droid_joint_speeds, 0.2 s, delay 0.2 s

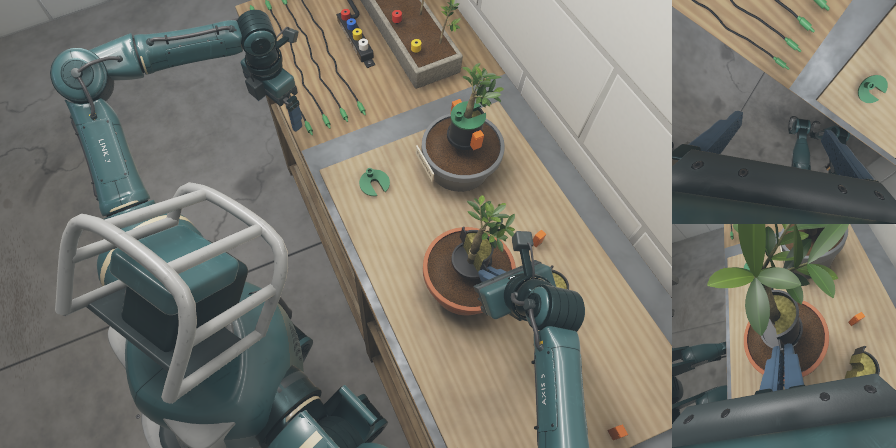R joints 134 65 -124 110 -51 58 -34, 451 -205 1008, 23 58 -79, 93 -37 0, 4. L joints -27 131 30 98 125 -82 26, 437 342 1013, 0 0 -100, 0 -100 0, 110. Torso joints 294. Base. Camera 65 -345 1922, 26 39 -88, 72 -69 -9

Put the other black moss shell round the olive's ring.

[0.00, 0.01, 0.00, 0.00, 0.00, 0.01, 0.00, 0.84, 0.00, 0.00, 0.00, 0.00, 0.00, 0.00, 0.00, 0.00, 0.000, 0.000, 0.000, 0.00]
